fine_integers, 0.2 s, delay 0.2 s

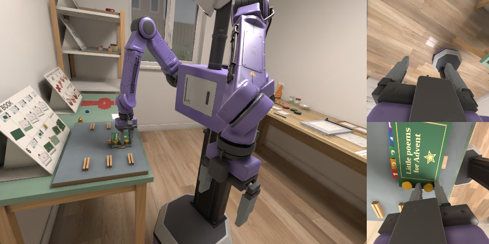R 371 -224 816, 0 0 -100, -100 4 0, 34. L 426 418 996, 0 0 -100, 0 -100 0, 94. Base. Camera 704 587 1294, -60 -70 -38, -78 62 10
37120,-22433,81603,21741,-22650,75,3362,42595,41809,99578,31412,-7,3,9400,0,0,0

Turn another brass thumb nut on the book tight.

37076,-22416,81575,30164,-8494,57,3362,42576,41811,99575,31412,-13,8,9400,6,1,2
